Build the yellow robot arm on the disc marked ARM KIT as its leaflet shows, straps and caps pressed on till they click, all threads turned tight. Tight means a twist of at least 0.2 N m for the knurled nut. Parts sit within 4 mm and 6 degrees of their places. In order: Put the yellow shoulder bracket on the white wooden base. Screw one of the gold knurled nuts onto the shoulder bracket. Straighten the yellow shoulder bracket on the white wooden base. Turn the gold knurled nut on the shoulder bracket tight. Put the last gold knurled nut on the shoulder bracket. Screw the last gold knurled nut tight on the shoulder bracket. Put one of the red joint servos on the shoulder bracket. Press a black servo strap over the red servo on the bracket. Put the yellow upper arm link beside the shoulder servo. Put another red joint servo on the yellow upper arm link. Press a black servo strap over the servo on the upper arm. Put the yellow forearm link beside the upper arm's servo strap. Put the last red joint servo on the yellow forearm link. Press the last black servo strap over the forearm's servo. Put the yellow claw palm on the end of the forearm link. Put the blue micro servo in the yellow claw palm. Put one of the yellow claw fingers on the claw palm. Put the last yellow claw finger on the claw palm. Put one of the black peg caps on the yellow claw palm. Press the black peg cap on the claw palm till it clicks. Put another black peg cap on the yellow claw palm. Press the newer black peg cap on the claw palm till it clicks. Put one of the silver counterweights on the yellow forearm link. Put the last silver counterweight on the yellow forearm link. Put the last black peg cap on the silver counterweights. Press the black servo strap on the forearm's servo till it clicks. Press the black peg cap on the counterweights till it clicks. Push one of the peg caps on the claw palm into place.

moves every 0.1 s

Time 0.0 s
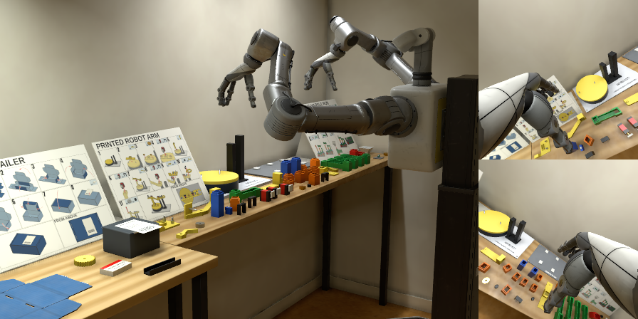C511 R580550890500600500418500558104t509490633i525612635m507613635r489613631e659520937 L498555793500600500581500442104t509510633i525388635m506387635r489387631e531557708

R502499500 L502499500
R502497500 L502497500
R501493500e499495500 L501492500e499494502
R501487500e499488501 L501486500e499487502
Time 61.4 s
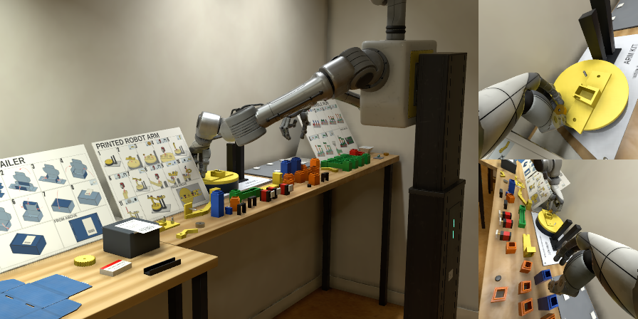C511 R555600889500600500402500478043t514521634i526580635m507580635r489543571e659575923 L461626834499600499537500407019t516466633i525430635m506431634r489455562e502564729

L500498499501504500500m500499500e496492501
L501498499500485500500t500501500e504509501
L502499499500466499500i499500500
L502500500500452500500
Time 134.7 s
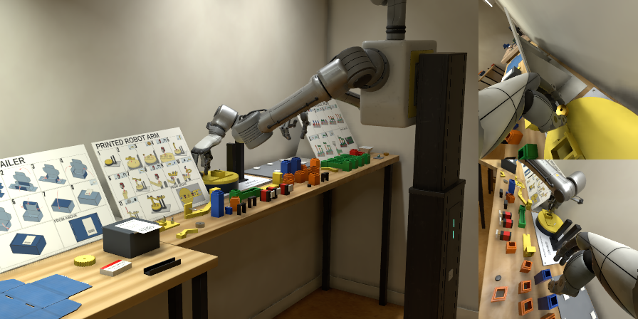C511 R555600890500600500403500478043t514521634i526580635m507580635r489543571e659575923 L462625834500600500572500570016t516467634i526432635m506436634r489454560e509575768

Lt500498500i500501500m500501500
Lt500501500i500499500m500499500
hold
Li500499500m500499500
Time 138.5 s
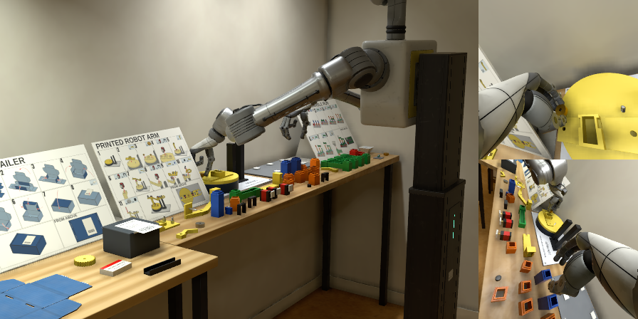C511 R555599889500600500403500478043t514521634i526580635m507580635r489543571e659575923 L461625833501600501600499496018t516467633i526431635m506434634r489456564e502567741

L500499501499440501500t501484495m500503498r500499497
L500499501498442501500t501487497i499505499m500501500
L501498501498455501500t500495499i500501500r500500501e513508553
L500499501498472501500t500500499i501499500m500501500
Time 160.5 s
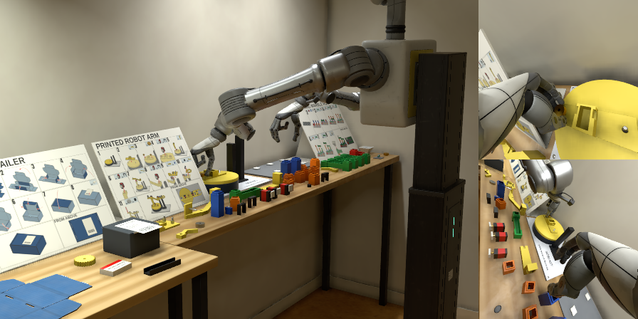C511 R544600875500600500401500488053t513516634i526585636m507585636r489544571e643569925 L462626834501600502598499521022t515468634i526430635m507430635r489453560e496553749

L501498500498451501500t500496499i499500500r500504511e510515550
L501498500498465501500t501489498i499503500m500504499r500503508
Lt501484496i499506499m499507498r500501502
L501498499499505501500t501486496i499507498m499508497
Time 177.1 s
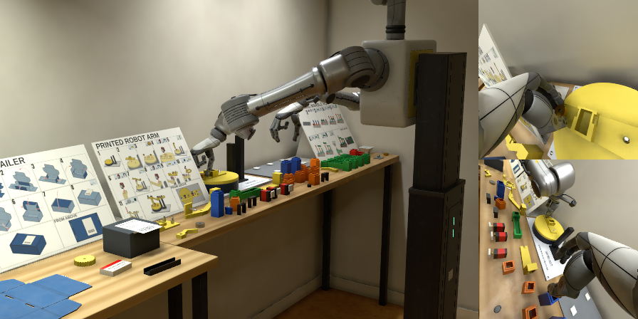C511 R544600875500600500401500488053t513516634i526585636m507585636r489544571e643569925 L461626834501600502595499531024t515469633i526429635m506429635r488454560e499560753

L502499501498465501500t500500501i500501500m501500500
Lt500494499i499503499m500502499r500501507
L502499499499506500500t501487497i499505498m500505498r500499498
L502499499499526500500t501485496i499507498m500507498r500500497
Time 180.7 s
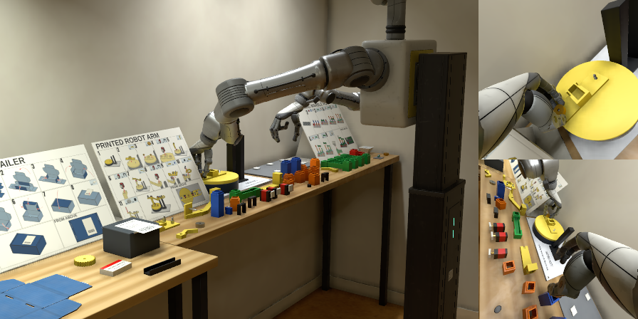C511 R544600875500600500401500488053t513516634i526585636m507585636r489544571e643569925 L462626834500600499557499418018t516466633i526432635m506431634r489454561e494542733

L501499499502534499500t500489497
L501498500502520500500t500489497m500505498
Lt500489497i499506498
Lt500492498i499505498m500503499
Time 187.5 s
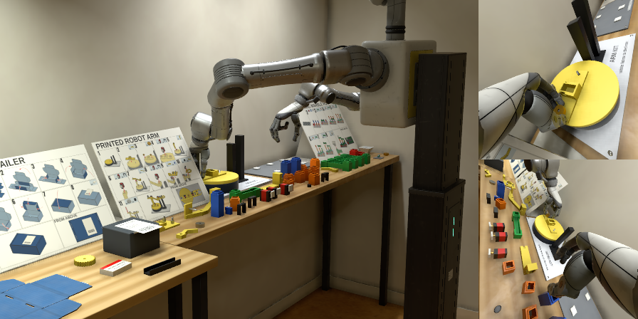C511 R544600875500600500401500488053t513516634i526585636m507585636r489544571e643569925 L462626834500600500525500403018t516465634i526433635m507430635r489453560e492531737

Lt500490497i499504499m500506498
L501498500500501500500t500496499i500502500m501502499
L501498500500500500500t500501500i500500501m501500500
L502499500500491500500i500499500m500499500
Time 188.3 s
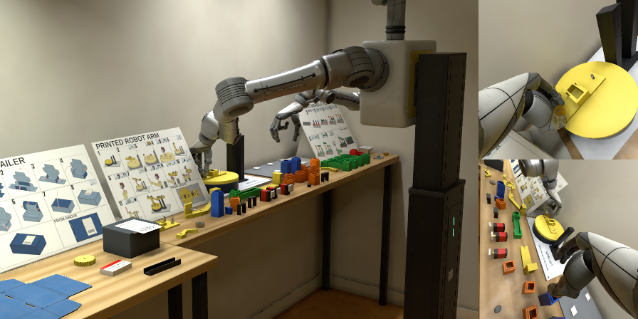C511 R544600875500600500401500488053t513516634i526585636m507585636r489544571e643569925 L462626834501600500568499427023t516468633i526430636m507427635r489453560e495546732

L501499501500444501500m500500499
L501500501500444501500m500501500e506527539
L501500501499445501500t500501501
L502499501498445501500m500502500e509521554
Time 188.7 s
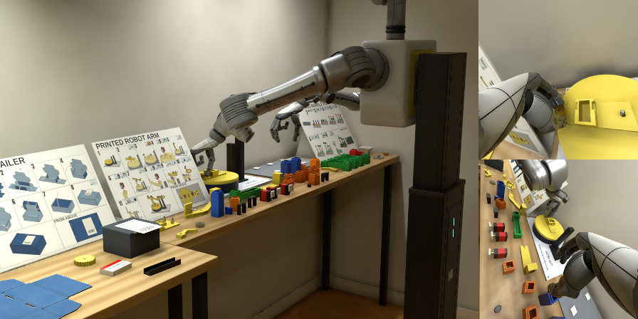C511 R544600875500600500401500488053t513516634i526585636m507585636r489544571e643569925 L461626834501600502600499501024t515469634i526429636m507428635r489453560e498558746

L502499501498446501500t500502501i500502500m500501500r500504511
L502499501498458501500i500503500m500504500
L503500500498474500500t500496499m500501499r500502508
L502499499499496500500t501489498i499505499m499504499r500499500e501499510
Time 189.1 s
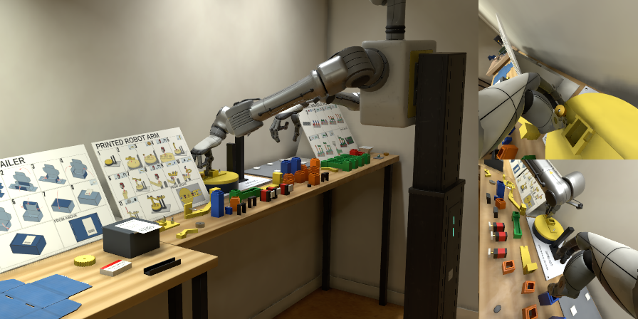C511 R544600876500600500401500488053t513516634i526585636m507585636r489544571e643569925 L461626835500600501581499559023t515470634i526430636m507429635r489457571e502565762

L502499499499516500500t501484496i499507498m499506498r500500497e495492490
L502499498499534500500t501485496i498508497m500507498r500500497
L501499498500548500500t501485496i498510497m500508497r500500497
L501499498500554500500t501487496r500500497e489479453
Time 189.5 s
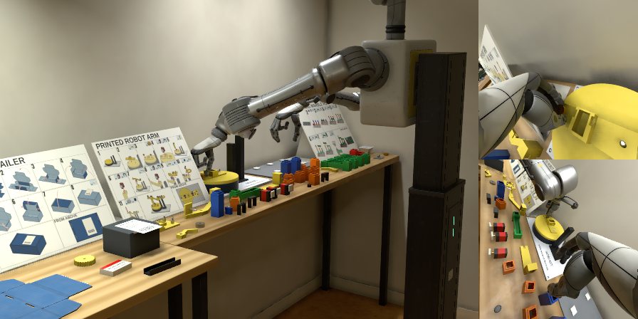C511 R545600876500600500401500488053t513516634i526585636m507585636r489544571e643569925 L462626835500600500598500517018t516465634i525431635m506431635r489457567e499560751

L501499498501556500500t500488496i499509498m500507498r500500497
L501499499501556499500t500489497i499508498m500506498r500499497e494476460
L502499499501556499500t500489497i499506498m500505498r500499497
L502500499501556499500t500490497m500504498r500499497e493467481
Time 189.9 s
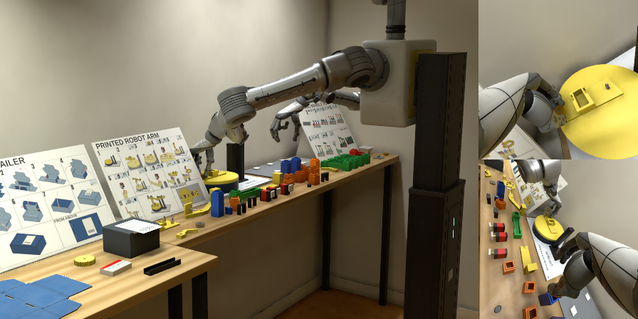C511 R544599875500600500401500488053t513516634i526585636m507585636r489544571e643569925 L462626834500600499579499439018t516466634i526432635m506431635r489456563e496549734

L502500499501554499500t500493498i499504499m500503499
L501499499502542499500t500497499i500502500m500501500r500500501
L501498500502525500500t500501500i500500501m500501500
L501498500501503500500i500499500m500499500
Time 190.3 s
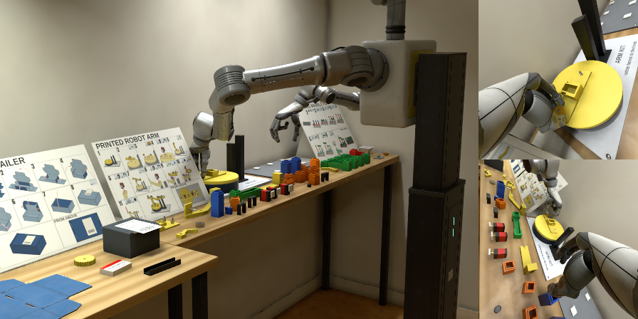C511 R544600875500600500401500488053t513516634i526585636m507585636r489544571e643569925 L462626834499600500529500404020t516467634i526432636m506431635r489455563e492534735

L502499500500484499500e503516496
L502500499500466499500t500499500i500498500m500498500
L501499500500452500500t500501500i500498500
L500499500500445501500m500499500e509541514
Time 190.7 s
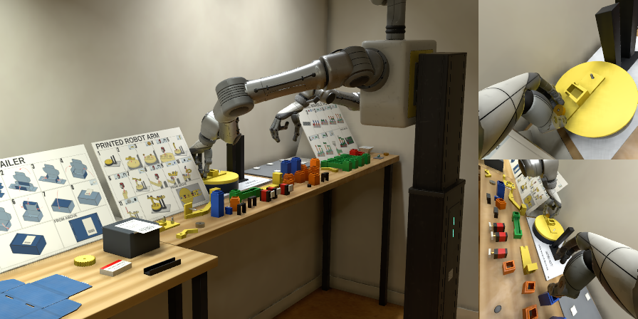C511 R544600875500600500401500488053t513516634i526585636m507585636r489544571e643569925 L462626834501600500568499427023t516468634i526429636m506428635r489455563e495546732

L500499501500444502500
L501499501499444502500e506527540
L501499501499444501500m500501500
L501498501499444501500i500499500r500501501e509520554
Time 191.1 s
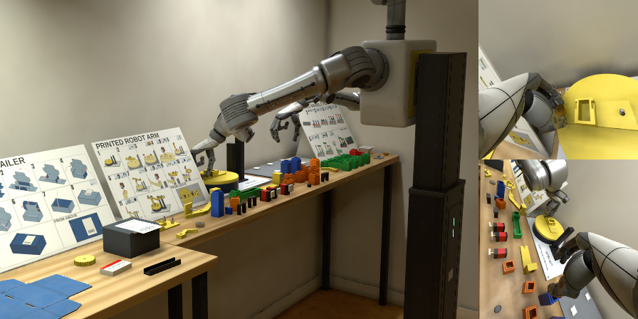C511 R544600875500600500401500488053t513516634i526585636m507585636r489544571e643569925 L462626834501600502600499501025t515469634i526429636m506428635r489455563e498558746

L501499501499446501500i500502499m501501500r500501508
L502498501498458501500t500498500i500504499m501504500
L502499500498474500500t500497500i500502500m501501500
L501498499499495501500t500492498i499504499m500503499r500500499
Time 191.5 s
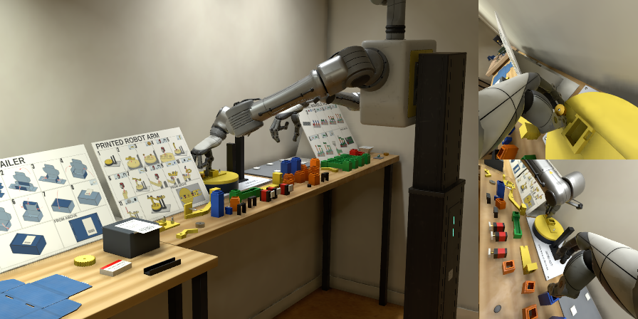C511 R544600876500600500401500488053t513516634i526585636m507585636r489544571e643569925 L462626835501600501581499558022t516468634i526430635m507429635r489456571e502565762

L501498499499515501500t501487496i499507498m500506497r500500497e495493491
L501499498499534501500t501486496i499508498m500507497r500500497
L501498499500548500500t501486496i499509498m500507498r500500497
L501498499500554500500t501486496r500500497e489479453
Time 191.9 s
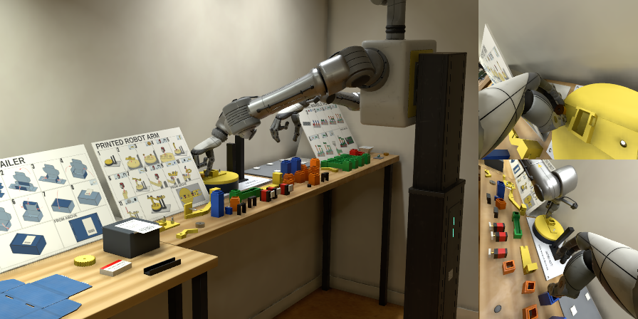C511 R545600875500600500401500488053t513516634i526585636m507585636r489544571e643569925 L462626835500600500598500518019t516466633i526431635m507430635r489456567e499560751

L501499499501556500500t501486496r500500497
L501499499501556499500t501486496r500499497
L501498499501555499500t501487496r500499497e494472469
L501499499501555499500t500487497i499507498r500499497
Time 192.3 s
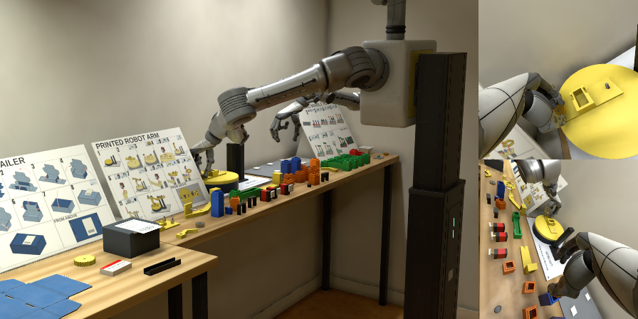C511 R544599875500600500401500488053t513516634i526585636m507585636r489544571e643569925 L462626834500600499580499439019t516466634i526432635m507430635r489456563e496550734

L502499499501554499500t500488497m499506498r500499498
L502498500502542499500t500488497i499506498m499505498e490459511
L501498500502527499500t500490497m500505498r500498499
L501497500501513500500t500490497i499505499
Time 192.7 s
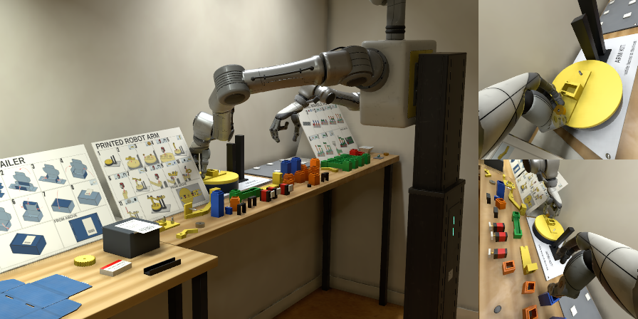C511 R544600875500600500401500488053t513516634i526585636m507585636r489544571e643569925 L462626834500600500529500404019t516466634i526432635m506431635r489454561e492533736

Lt500490497m500504499
L501498500t500489497
Lt500490497
Lt500492498i499504499m500503499
L502498500500501500500t500497499i500502499m500501499
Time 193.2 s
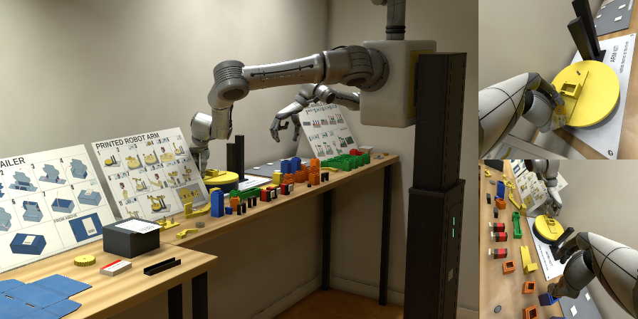C511 R544600875500600500401500488053t513516634i526585636m507585636r489544571e643569925 L462626834500600500526500403019t516467634i526431636m506431635r489453560e492532736

L502498500500500500500t500501500i500499500m500499500
L502499501500491500500
L502499500500479500500i500499500m500499500
L502500499500465500500t500500499i500498500m500498500
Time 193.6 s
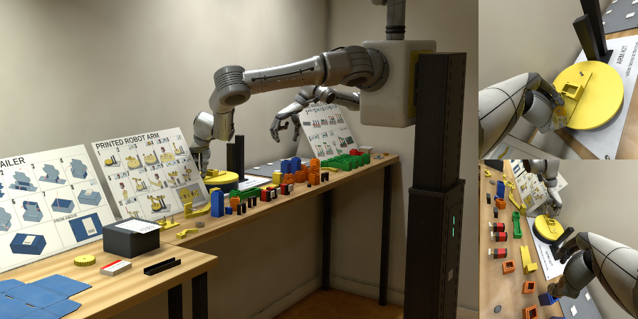C511 R544600875500600500401500488053t513516634i526585636m507585636r489544571e643569925 L462626834500600500539500408023t515469634i526430635m506429635r489453560e493537733

L501500500500452500500t500501500i500498500m500498500e510543500
L500500501500445501500
L501499501500444501500e506531529
L502500501500445501500i500499500m500501500r500502504
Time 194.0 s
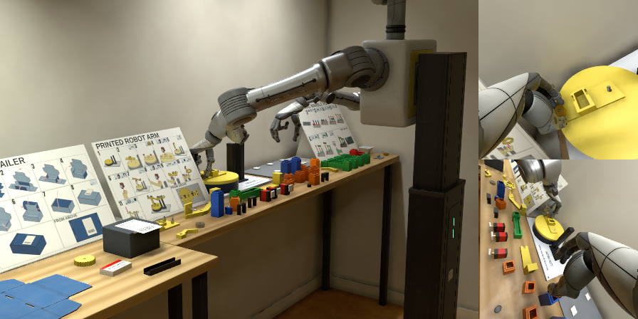C511 R544600875500600500401500488053t513516634i526585636m507585636r489544571e643569925 L462626834501600501592499461025t515470634i526429635m506427635r489453560e497553737

L501499501499445501500t500501500r500501505
L501500500498444501500r500501506e510522554
L502499500498446501500t500499500i500502500m501501500r500502508
L502499500498459501500t500499500r500502506
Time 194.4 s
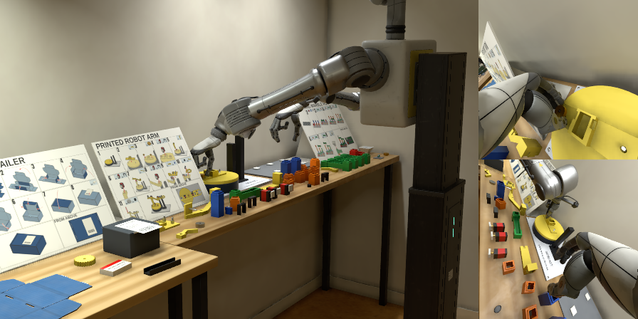C511 R544600875500600500401500488053t513516634i526585636m507585636r489544571e643569925 L461626834500600502592499540026t515470634i526428635m507428635r489456568e501563756

L502500500498474500500t500495499i499503499m500502499r500501502
L502499499498495500500t501490497i499505498m500505498r500500497e501499511
L502499499499516500500t501484496i499507498m499508497
L501499499500535500500t501486496i499507498m499508497r500500497
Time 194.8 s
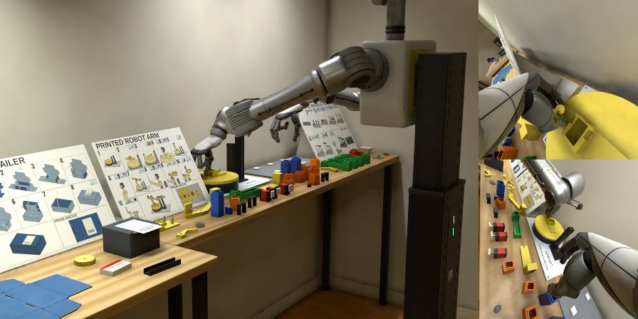C511 R544600876500600500401500488053t513516634i526585636m507585636r489544571e643569925 L462626835500600501587500550019t516465633i525431635m507429635r489456568e501564760

L501499498500548500500t501487496r500500497e489483459
L501499498500554500500t500487496i499507498m500508497r500500497
L501499498501556500500t500487496r500500497e491476455
L501499498501556500500t500487496r500499497
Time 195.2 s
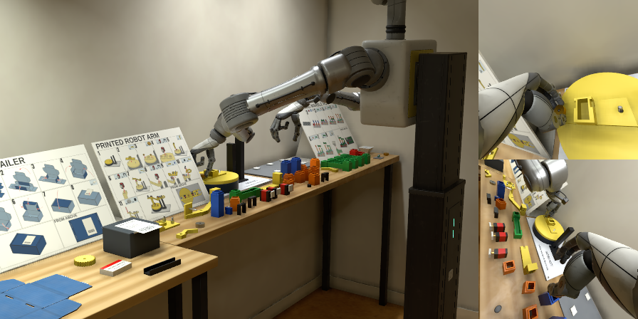C511 R545600875500600500401500488053t513516634i526585636m507585636r489544571e643569925 L462626834500600499597500476018t516465633i525432635m506430635r489456565e497555741

L501499499501555500500t500487496i499506499r500499497
L501499499501556499500t500487496e493468481
L501499499501555499500t500490497i499505499m500506498r500499499
L501498499502542499500t500496499i500502499m500502499r500500501
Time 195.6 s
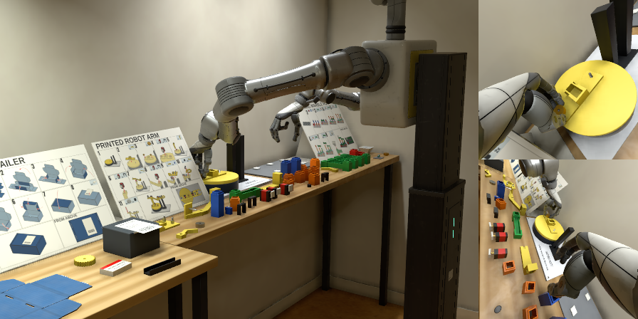C511 R544600875500600500401500488053t513516634i526585636m507585636r489544571e643569925 L462626834500600499548499412018t516465633i525432635m506430635r489455562e494541733

L501498500502525499500t500501500i500499500m500499500
L501498500501504500500
L501498500500484500500i500499500m500499500
L501500499500466500500e508535492
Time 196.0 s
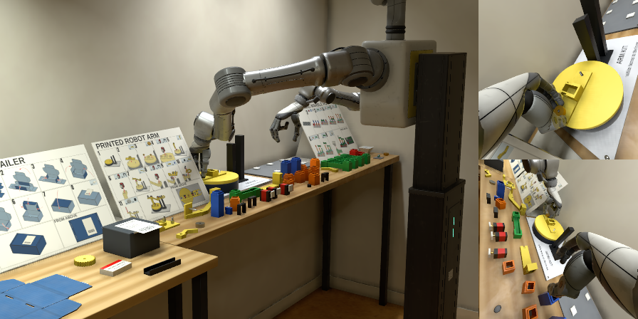C511 R544600876500600500401500488053t513516634i526585636m507585636r489544571e643569925 L462626834500600500539500408021t516467634i525431635m506428635r489455563e493538733

L501500500500452500500m500501500
L500499501500445501500
L500499501500444501500e506531529
L501499501500444501500
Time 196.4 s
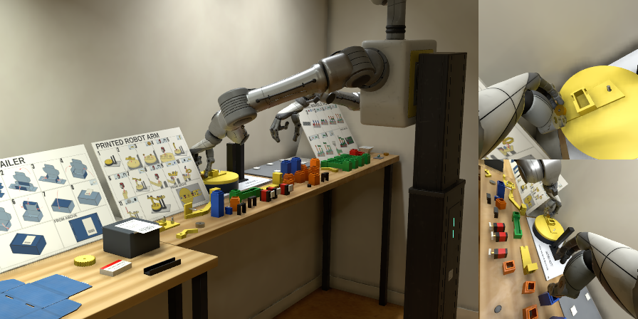C511 R544600875500600500401500488053t513516634i526585636m507585636r489544571e643569925 L462626834501600501592499460022t516467633i525430635m506429635r489455563e497553737

L501499501499444501500i500502500
L501499500498445501500e510522553
L501499501498447501500t500502500i500499500m501500500r500501509
L502499501498458501500i500499500
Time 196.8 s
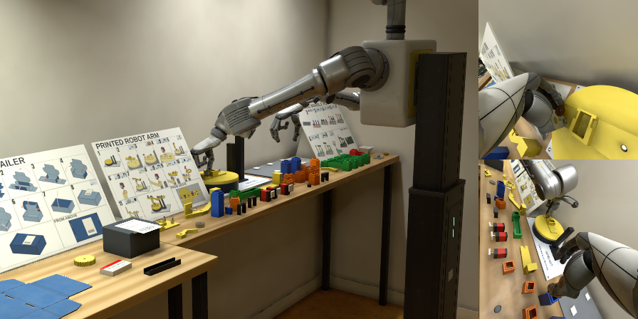C511 R544600875500600500401500488053t513516634i526585636m507585636r489544571e643569925 L461626834501600502592499540022t515469634i526431635m506429635r489456565e501563756

L502499500498473500500t500495499i500502499m500502499r500500505e508506531
L502499499499495501500t501488497i499506498m500505498r500499498
L502499499499516501500t501484496i499509498m500508498r500500497
L501498499500535500500t501487496m500507498r500500497
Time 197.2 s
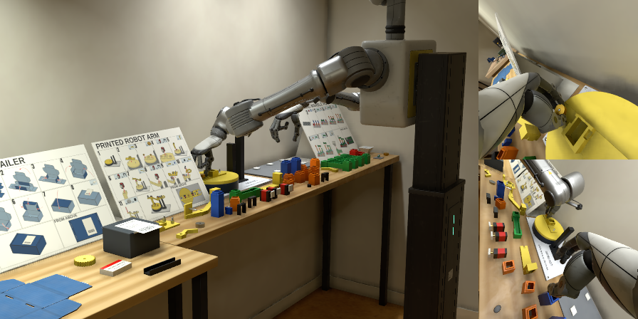C511 R544600876500600500401500488053t513516634i526585636m507585636r489544571e643569925 L462626835500600500587500550018t516465633i526430635m507430635r489456569e502564760

L501499499500548500500t500488497r500500497e488482459
L501499499500554500500t500488496r500500497
L501499499501555500500t500488496r500500497
L501499499501555499500t500487496r500499497e494476460
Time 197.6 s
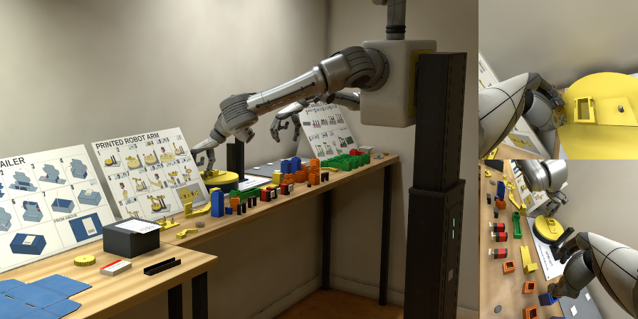C511 R544600875500600500401500488053t513516634i526585636m507585636r489544571e643569925 L462626834500600499597500477018t516465633i526432635m506430635r489456565e497556741

L501499499501556499500t500487496r500499497
L502499499501556499500t500487496r500499497e493467480
L502499499501554499500t500490497i499505498m500505498
L501498500502542499500t500496499i500502499m500502499r500500501
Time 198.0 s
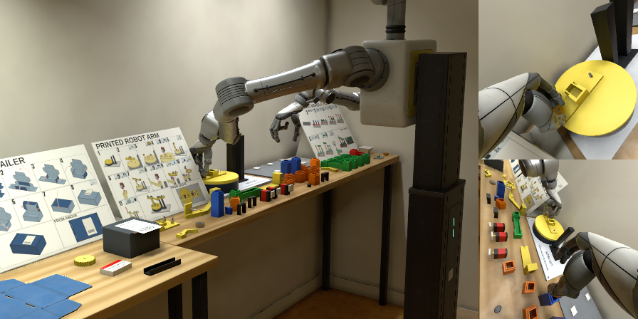C511 R544600875500600500401500488053t513516634i526585636m507585636r489544571e643569925 L462626834500600498549499413017t516464633i526432635m506429635r489455561e494541733

L499497500502526499500t500501500i500499500m500501500
L499498500501506500500t500501500m501500500
L499498499500488500500t500501500i500498501m500499500
L500499499500471500500i500498501
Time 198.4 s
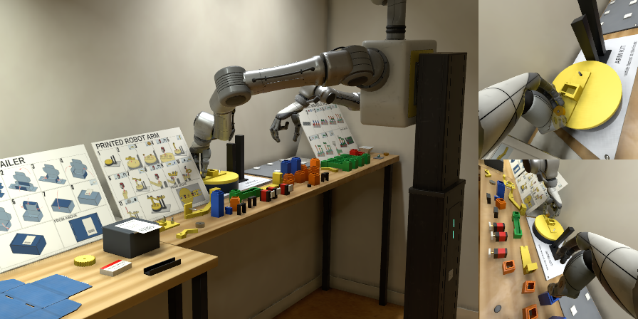C511 R544600876500600500401500488053t513516634i526585636m507585636r489544571e643569925 L462626834500600500536500407022t516468633i526431635m507428635r489455563e493537733

L500499500501460500500t500501500i500497500m500498500e508537497
L501499500501455501500
L501499501500454501500
L501499502500453501500m500501500r500500501e505525528
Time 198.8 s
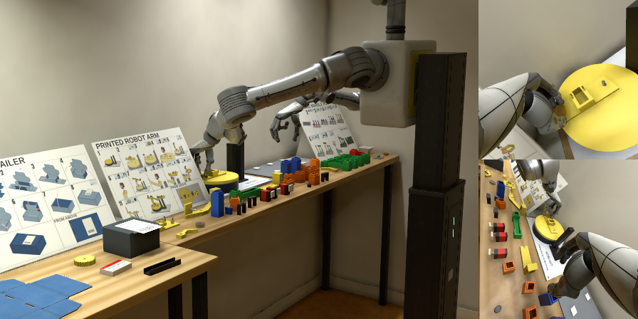C511 R544599875500600500401500488053t513516634i526585636m507585636r489544571e643569925 L462626834501600501585500447025t516468633i526428635m507427635r489455563e496552734

L501499502500455501500r500501501
L502500501499465501500i500499500r500501501
L502500500499477500500
L501501499499489500500t500502500m500499500r500501503
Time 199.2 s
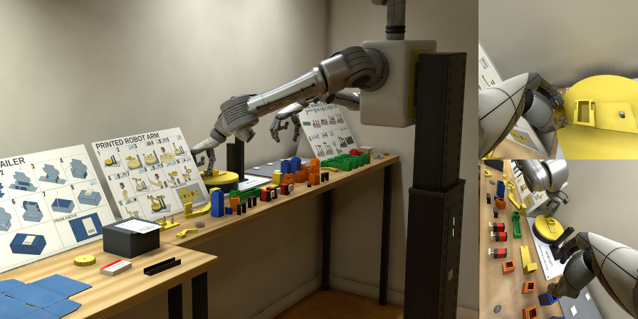C511 R544600876500600500401500488053t513516634i526585636m507585636r489544571e643569925 L462626835500600501600500496025t515469633i526428635m507428635r489456564e498559745

L501503499r500500504
hold
Lt500502501r500500503
Li500499501
hold
